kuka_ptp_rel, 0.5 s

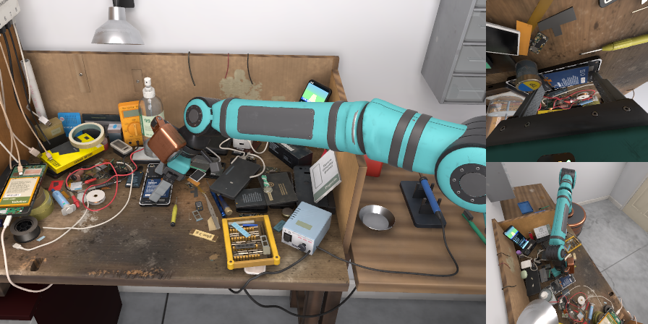R joints -57 37 69 29 48 -51, 563 911 24, -5 57 -82, -100 -5 3, 93. Camera -267 688 745, 79 2 -62, 3 -100 1

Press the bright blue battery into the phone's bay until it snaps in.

PTP_REL {A1 0.22, A2 0.49, A3 -0.63, A4 -0.12, A5 0.61, A6 -0.05}
GRIP(88.0)
